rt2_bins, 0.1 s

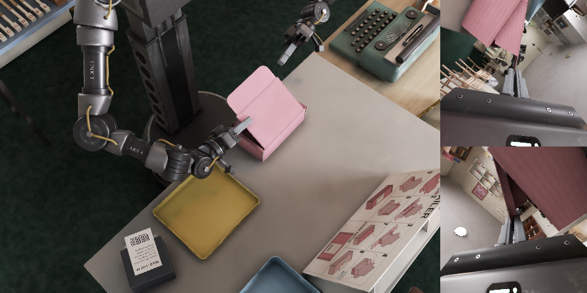R 472 -140 121, 3 100 -5, -53 -3 -85, 5. L 414 93 152, 15 -98 -13, 47 -5 88, 4. Camera 969 -687 1270, -38 32 -87, 72 69 -6

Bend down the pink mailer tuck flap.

0 128 128 128 128 128 128 255 123 113 138 152 112 129 239
